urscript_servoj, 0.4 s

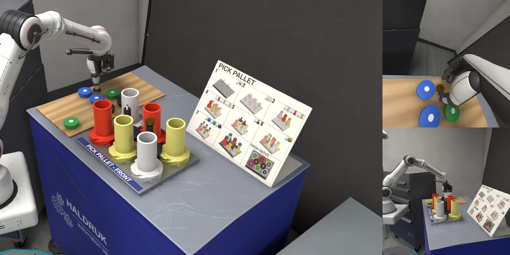R joints -41 36 85 28 39 -72, 532 540 54, 0 0 -100, 24 97 -1, 43, tips 21 34 176, 33 99 178, 9 99 178, -14 57 94, -30 56 84. Torso joints 462. Base. Camera 166 -1123 1053, 36 72 -59, 91 -41 6
servoj([-0.7211, 0.6326, 1.4779, 0.4916, 0.6790, -1.2594])
rq_move(175)
set_thumb([0.021, 0.034, 0.176])
set_index([0.033, 0.099, 0.178])
set_middle([0.009, 0.099, 0.178])
set_ring([-0.014, 0.057, 0.094])
set_little([-0.030, 0.056, 0.084])
set_torso([0.462])
set_base([0.000, 0.000, 0.0000])

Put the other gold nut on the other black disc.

servoj([-0.7188, 0.6375, 1.4813, 0.5076, 0.6769, -1.2828])
rq_move(180)
set_thumb([0.022, 0.036, 0.176])
set_index([0.033, 0.097, 0.178])
set_middle([0.009, 0.096, 0.178])
set_base([0.000, 0.000, -0.0001])
